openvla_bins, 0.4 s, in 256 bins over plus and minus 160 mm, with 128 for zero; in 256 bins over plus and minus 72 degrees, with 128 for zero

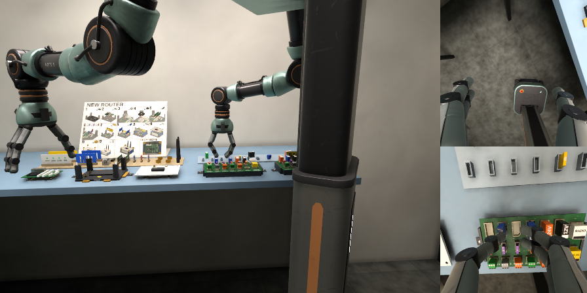R 7 29 1107, -1 97 23, 100 -1 6, 23, tips 0 -22 148, 12 18 147, -12 18 147. L -456 33 700, 1 98 21, 49 -19 85, 126, tips 0 75 145, 12 -74 147, -12 -74 147. Base. Camera 334, -1 -98 -21

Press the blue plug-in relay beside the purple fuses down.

135 116 130 127 124 126 64 128 134 126 128 128 128 128 128 128 128 128 128 128 128 128 255 128 128 128 128 128 128 128 128 128 128 128 128
